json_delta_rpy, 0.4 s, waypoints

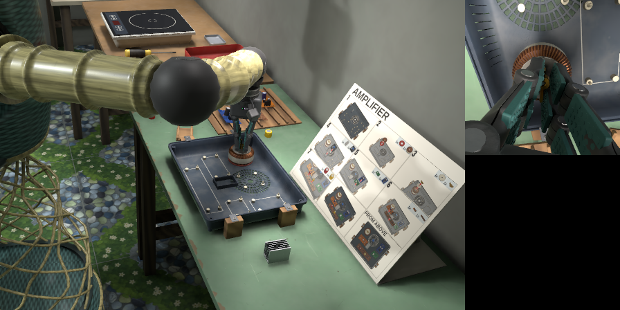R 700 -131 67, 0 0 -100, -96 27 0, 10. Base. Camera 365 -1292 822, 22 80 -55, 98 -21 8

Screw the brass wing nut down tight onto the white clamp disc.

{"arm": {"position": {"x": 0.2, "y": -0.4, "z": -0.2}, "rotation": {"roll": -0.3, "pitch": 0.5, "yaw": -47.9}, "grip": 0.00}}
